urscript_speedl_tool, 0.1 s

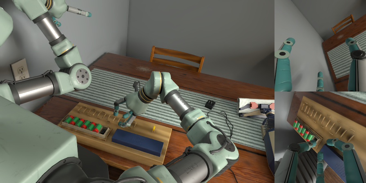R -18 550 646, -54 83 17, 79 56 -25, 36, tips 0 -22 147, 24 14 147, -24 14 147. L -252 201 876, 27 31 91, 94 10 -32, 142, tips 0 82 147, 71 -41 147, -71 -41 147. Camera 675, 5 55 84, 100 -9 0

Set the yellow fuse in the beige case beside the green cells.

speedl(in_tool([0.072, 0.160, -0.057, -0.71, 0.00, 0.00]), a=5) # right
rq_move(226) # right
set_thumb([0.000, 0.093, -0.035]) # right
set_index([-0.047, -0.022, -0.045]) # right
set_middle([0.039, -0.025, -0.044]) # right
speedl(in_tool([0.000, 0.000, 0.000, 0.00, 0.00, 0.00]), a=5) # left
rq_move(0) # left
set_thumb([0.000, 0.000, 0.000]) # left
set_index([0.000, 0.000, 0.000]) # left
set_middle([0.000, 0.000, 0.000]) # left
